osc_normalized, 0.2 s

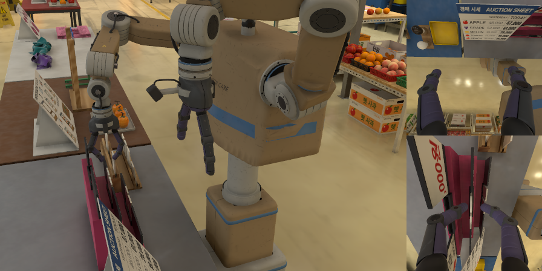R 391 -193 230, -3 0 -100, -100 6 3, 24, tips 0 -20 146, 0 20 146. L 312 355 510, 0 0 -100, 0 -100 0, 126, tips 0 75 146, 0 -74 147. Base. Camera 579 1021 888, -35 -83 -44, -92 39 2

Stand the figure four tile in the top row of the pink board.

[-0.068, -0.208, 0.093, 0.000, 0.000, 0.000, 0.61, 0.000, 0.000, 0.000, 0.000, 0.000, 0.000, 0.000, 0.000, 0.000, 0.000, 0.000, 0.000, -1.00, 0.000, 0.000, 0.000, 0.000, 0.000, 0.000, 0.000, 0.000, 0.000]
